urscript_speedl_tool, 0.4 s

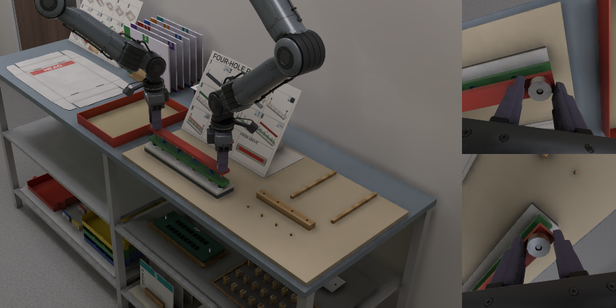R -5 1021 1585, 0 100 0, 8 0 -100, 39. L -230 1020 1827, 0 100 -1, -31 0 95, 39. Base. Camera 1145, 1 53 85, 100 -2 0

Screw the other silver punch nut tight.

speedl(in_tool([-0.001, 0.001, 0.000, 0.00, 0.00, -0.01]), a=5) # right
rq_move(255) # right
speedl(in_tool([0.001, 0.000, 0.000, -0.01, -0.01, -0.01]), a=5) # left
rq_move(255) # left
set_base([0.000, 0.000, 0.000])
